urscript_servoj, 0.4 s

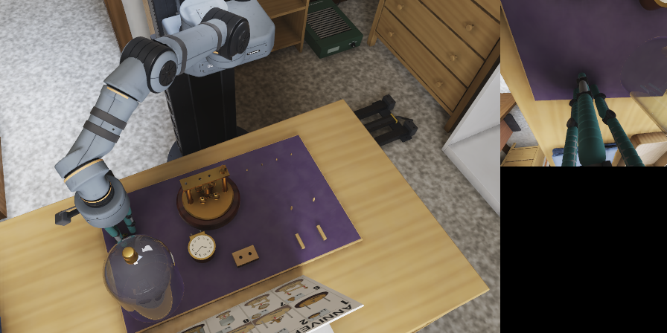R joints 1 54 60 57 -21 75 152, 502 -400 33, 0 0 -100, 74 67 0, 30. Torso joints 730. Base. Camera 1005 -293 975, -49 23 -84, 41 91 0
servoj([0.0142, 0.9377, 1.0464, 0.9876, -0.3636, 1.3098, 2.6580])
rq_move(196)
set_torso([0.730])
set_base([0.000, 0.000, 0.0000])

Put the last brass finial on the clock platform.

servoj([0.0093, 0.9427, 1.0566, 0.9880, -0.3581, 1.2952, 2.6621])
